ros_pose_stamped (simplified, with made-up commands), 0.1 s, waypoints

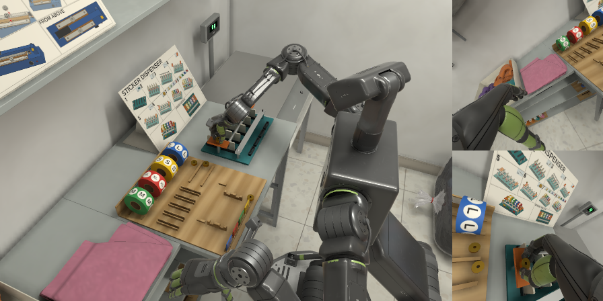R 505 -226 864, 0 1 -100, 77 -64 0, 16, tips 15 32 124, 24 64 125, 6 63 125, -10 43 56, -22 42 51. L 311 439 1019, -1 0 -100, -100 0 1, 96, tips 15 12 123, 21 -106 124, 4 -106 125, -13 -107 122, -28 -104 102. Base. Camera 147 783 1792, 23 -70 -68, -95 -31 0
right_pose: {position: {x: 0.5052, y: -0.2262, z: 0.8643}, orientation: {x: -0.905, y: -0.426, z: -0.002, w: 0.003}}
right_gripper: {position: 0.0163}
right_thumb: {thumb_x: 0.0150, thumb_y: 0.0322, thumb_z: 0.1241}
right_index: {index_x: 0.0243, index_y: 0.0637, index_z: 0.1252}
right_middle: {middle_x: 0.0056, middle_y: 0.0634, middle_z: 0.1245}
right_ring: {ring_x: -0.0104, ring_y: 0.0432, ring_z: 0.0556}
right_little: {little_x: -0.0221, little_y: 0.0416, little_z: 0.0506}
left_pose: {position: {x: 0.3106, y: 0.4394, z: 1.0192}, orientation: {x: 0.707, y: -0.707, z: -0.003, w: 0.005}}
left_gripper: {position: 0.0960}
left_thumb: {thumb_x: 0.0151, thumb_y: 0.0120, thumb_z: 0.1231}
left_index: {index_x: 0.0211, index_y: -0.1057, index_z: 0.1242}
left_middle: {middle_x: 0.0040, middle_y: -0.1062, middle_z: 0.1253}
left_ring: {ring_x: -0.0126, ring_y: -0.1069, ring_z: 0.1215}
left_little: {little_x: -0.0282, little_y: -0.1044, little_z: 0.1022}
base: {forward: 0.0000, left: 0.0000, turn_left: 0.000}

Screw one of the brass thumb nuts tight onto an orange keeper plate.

right_pose: {position: {x: 0.5052, y: -0.2260, z: 0.8631}, orientation: {x: -0.989, y: -0.148, z: 0.002, w: -0.002}}
right_gripper: {position: 0.0014}
right_thumb: {thumb_x: 0.0175, thumb_y: 0.0424, thumb_z: 0.1211}
right_index: {index_x: 0.0227, index_y: 0.0582, index_z: 0.1236}
right_middle: {middle_x: 0.0063, middle_y: 0.0590, middle_z: 0.1230}
right_ring: {ring_x: -0.0106, ring_y: 0.0435, ring_z: 0.0554}
right_little: {little_x: -0.0217, little_y: 0.0416, little_z: 0.0505}
left_pose: {position: {x: 0.3113, y: 0.4393, z: 1.0193}, orientation: {x: 0.708, y: -0.707, z: -0.001, w: 0.000}}
base: {forward: 0.0002, left: -0.0006, turn_left: 0.000}
